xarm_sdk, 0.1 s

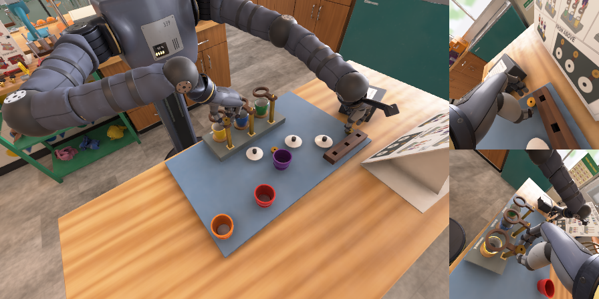R 479 -20 168, 0 -1 -100, 8 100 -1, 17, tips 15 30 124, 24 63 125, 7 61 125, -10 41 57, -22 41 52. L 699 343 53, 0 1 -100, 0 -100 -1, 36, tips 15 -21 124, 24 -72 125, 6 -72 126, -10 -40 66, -21 -39 60. Base. Camera 860 -269 589, -54 32 -78, 61 78 -10
right.set_servo_cartesian([479.4, -19.9, 167.5, -179.3, -0.2, 175.2])
right.set_gripper_position(151)
right.move_thumb(14.6, 29.8, 124.0)
right.move_index(24.1, 62.7, 125.1)
right.move_middle(6.6, 60.9, 125.0)
right.move_ring(-9.8, 40.8, 57.1)
right.move_little(-21.6, 40.9, 51.8)
left.set_servo_cartesian([699.0, 343.1, 53.1, -179.7, 0.0, -0.2])
left.set_gripper_position(315)
left.move_thumb(15.0, -21.4, 124.5)
left.move_index(24.0, -72.0, 125.0)
left.move_middle(6.0, -71.8, 125.7)
left.move_ring(-10.0, -40.0, 66.1)
left.move_little(-21.5, -39.0, 59.8)
base.move(0.0, 0.0, 0.0)

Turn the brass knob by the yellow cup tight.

right.set_servo_cartesian([478.3, -18.9, 166.7, -179.8, 0.0, 154.3])
right.set_gripper_position(22)
right.move_thumb(17.0, 44.7, 119.9)
right.move_index(22.8, 56.7, 123.5)
right.move_middle(6.2, 54.3, 122.3)
right.move_ring(-9.8, 41.4, 56.6)
right.move_little(-21.6, 41.9, 50.8)
left.set_servo_cartesian([699.1, 343.3, 53.4, -179.7, 0.0, -0.2])
left.set_gripper_position(311)
left.move_thumb(15.2, -21.4, 123.9)
left.move_index(24.3, -71.7, 125.0)
left.move_middle(6.0, -71.7, 125.7)
left.move_ring(-10.0, -40.1, 66.6)
left.move_little(-21.3, -39.0, 60.3)
base.move(0.2, 0.0, 0.0)
